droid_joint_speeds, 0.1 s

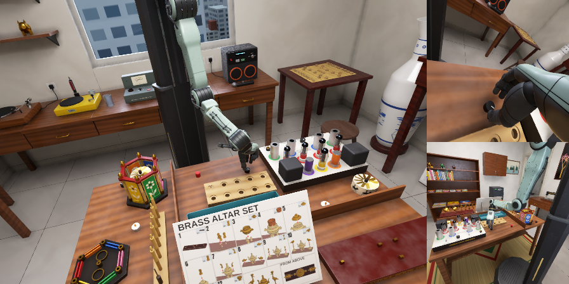R joints 11 6 77 30 -105 -123, 409 26 55, 0 0 -100, -42 91 0, 40, tips 20 26 149, 31 86 150, 9 85 150, -13 49 79. Torso joints 793. Base. Camera 1054 -603 818, -68 47 -56, 62 78 -10

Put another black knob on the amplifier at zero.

[0.00, 0.03, -0.05, 0.00, 0.03, -0.01, 0.65, 0.000, 0.000, 0.000, 0.000, 0.000, 0.000, 0.000, 0.000, 0.000, 0.000, 0.000, 0.000, 0.000, 0.000, 0.000, 0.00]
